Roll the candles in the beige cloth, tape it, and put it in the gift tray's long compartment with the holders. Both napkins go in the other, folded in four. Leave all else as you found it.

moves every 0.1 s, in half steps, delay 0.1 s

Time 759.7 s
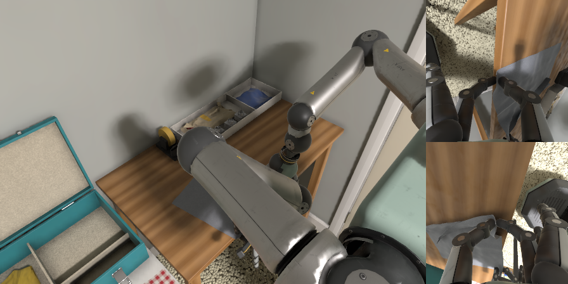C544 R545712418481598511583522449000t500489644i523578645m500506644r477578645e609606452 L515720375461584539441445560000t500511645i523401632m500493647r477400631e492608355

Lt500494500m500506500
Lm500507499
Lt500495498m500507497
Lt500490495i500499499m500515493r500501501
Lt500485493i500503502m500521489r500505504
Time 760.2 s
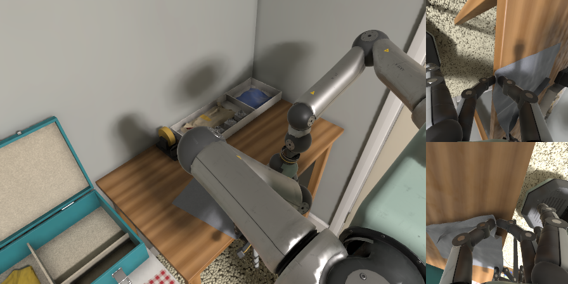C544 R545712418481598511583522449000t500489644i523578645m500506644r477578645e609606452 L515720375461584539441445560000t500510647i523401632m500494649r477398630e492608355

L502500496i500506505m500521489r500508506
Li500506505r500507506
Li500504503r500506505
Li500503502r500507504
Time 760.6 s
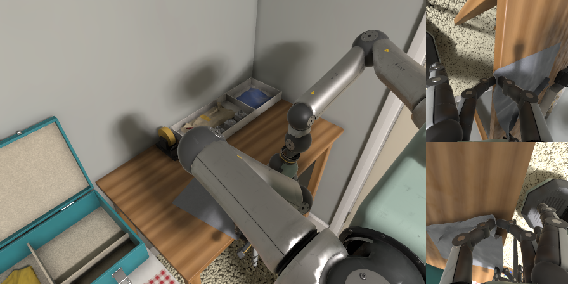C544 R545712419481598511583522449000t500489644i523578645m500506644r477578645e609606452 L515720375461583539441445559000t500509646i523407637m500495648r477405636e492608356

Li500503502
L500500497r500503502
R500496497500502500500 L500496497499500499500i500502501
R502494496 L497492497i500502501
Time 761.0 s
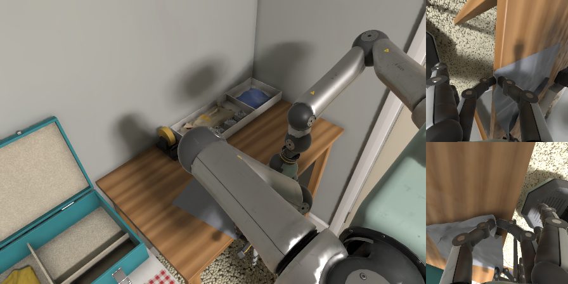C544 R545712418481598511583522449000t500489644i523578645m500506644r477578645e609606452 L515720375461583539441445559000t500509646i523410640m500495648r477415642e492608356

R503492492503504500500 L493484495497500497500i500502501
R506488489506508500500 L492476494496500496500i500504502
R506484489507508502500 L492470494497500494500
R506484489507508502500 L490466492497500494500i500504502e473460470
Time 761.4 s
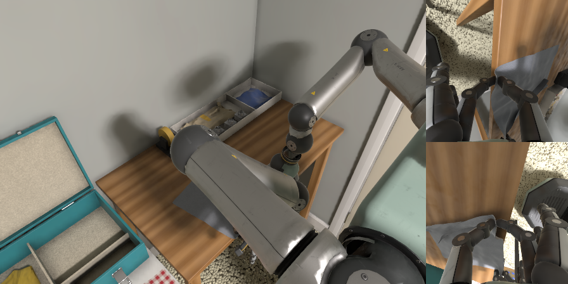C544 R546711417481597513581523447000t500489644i523578645m500506644r477578645e608605452 L514717374463585537440448561000t500509646i523413641m500495648r477413642e488604352

R506484489506510500500 L490466492496500496500i500504502
R505482490506510500500 L490464495496500496500i500504502
R502480493504508502500 L489464497495500494500
R499476496504506502500 L486464496495500494500i500503501
